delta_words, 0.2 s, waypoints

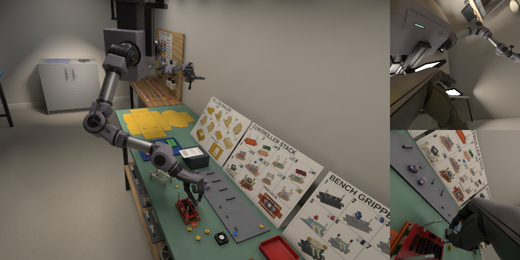R 56 651 695, 26 87 -43, 96 -18 20, 0, tips 13 35 124, 21 55 125, 5 44 65, -12 41 58, -27 39 53. L 32 311 1387, 64 -18 -75, 75 39 54, 96, tips 15 12 123, 26 -105 124, 5 -106 125, -16 -106 122, -40 -102 103. Base. Camera 727, 3 44 90, 100 -7 0

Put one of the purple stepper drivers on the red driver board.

R left 18 down 2 near 22 cw 1t507520493i498481491m500501498r500501498l500501498 L right 0 tipaway 0t500500500i500500500m500500500 B500500500
